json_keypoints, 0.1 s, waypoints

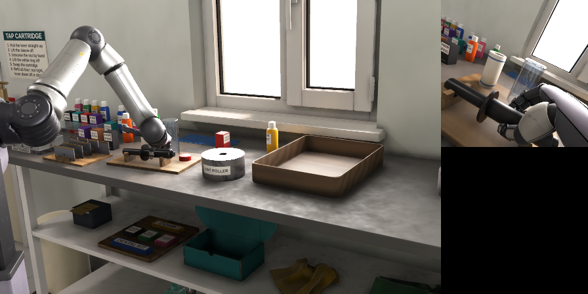R 437 -415 46, 46 27 -85, 81 -52 27, 21, tips 13 21 104, 17 55 105, 3 53 105, -11 50 102. Base. Camera -1156 -516 509, 96 -7 -28, -8 -100 -4
{"arm": {"points": [382.2, -447.3, 147.5, 420.4, -403.9, 40.4, 453.9, -425.2, 51.7], "thumb": [12.5, 20.5, 104.0], "index": [17.1, 55.5, 104.7], "middle": [3.0, 53.4, 105.2], "ring": [-10.7, 50.4, 102.3]}, "base": [0.0, 0.0, 0.000]}

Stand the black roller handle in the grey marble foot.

{"arm": {"points": [378.1, -449.0, 206.7, 416.2, -424.0, 94.9, 438.9, -435.8, 103.2], "thumb": [15.5, 47.5, 95.0], "index": [17.0, 39.5, 99.7], "middle": [4.2, 43.5, 101.5], "ring": [-9.7, 46.2, 100.6]}, "base": [0.0, 0.1, 0.000]}
